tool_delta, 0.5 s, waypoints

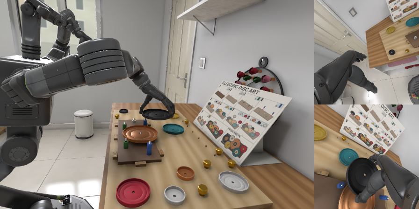R 14 247 717, 2 100 0, 100 -2 -1, 96, tips 15 -22 117, 21 117 118, 4 116 119, -12 112 119, -29 108 99. L -413 24 1061, 0 100 0, -89 0 -46, 96, tips 15 12 123, 21 -106 124, 4 -106 125, -13 -107 122, -28 -104 102. Base. Camera 372, 2 27 96, 100 -7 0

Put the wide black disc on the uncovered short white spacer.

R584412501500500492500t497504501i499488504m501493502r500496501l500500500 L500500500500500500500 B500500500
